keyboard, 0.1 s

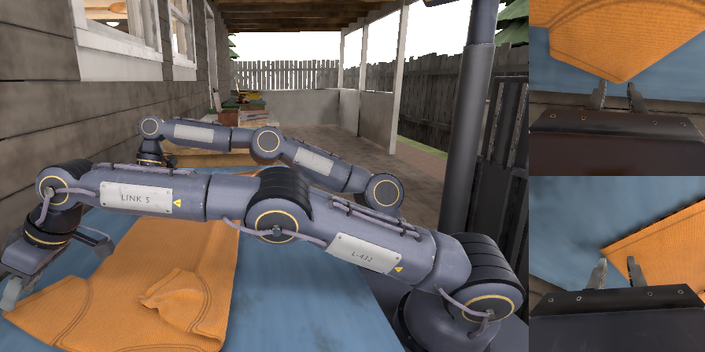R -333 331 813, -13 94 -32, 92 0 -39, 32. L -412 332 460, -54 84 -2, 4 0 -100, 34. Base. Camera 363, 0 28 96, 100 2 0

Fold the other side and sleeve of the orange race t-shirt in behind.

R> d1 f3 L> d1 f3
